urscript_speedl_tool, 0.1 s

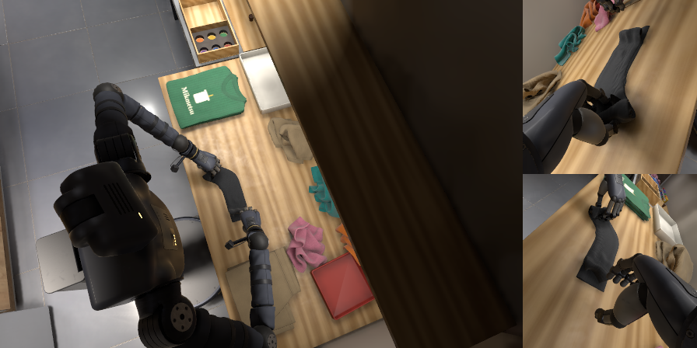R 29 1294 211, 0 100 1, -25 -1 97, 55, tips 15 12 124, 21 81 125, 4 82 125, -12 82 122, -28 84 109. L -140 1359 456, 9 99 -5, -93 10 35, 14, tips 16 -36 122, 21 -65 124, 4 -65 124, -13 -68 122, -28 -70 110. Base. Camera 2136, 7 95 32, 100 -7 0

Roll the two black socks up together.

speedl(in_tool([0.000, 0.000, 0.000, 0.00, 0.00, 0.00]), a=5) # right
rq_move(108) # right
set_thumb([0.000, 0.000, 0.000]) # right
set_index([0.000, 0.000, 0.000]) # right
set_middle([0.000, 0.000, 0.000]) # right
set_ring([0.000, 0.000, 0.000]) # right
set_little([0.000, 0.000, 0.000]) # right
speedl(in_tool([-0.003, -0.005, -0.010, -0.17, -0.07, 0.01]), a=5) # left
rq_move(181) # left
set_thumb([-0.012, 0.022, 0.006]) # left
set_index([0.001, -0.012, -0.005]) # left
set_middle([0.000, 0.000, 0.000]) # left
set_ring([0.000, 0.000, 0.000]) # left
set_little([0.000, 0.000, 0.000]) # left
set_base([0.000, 0.000, 0.00])
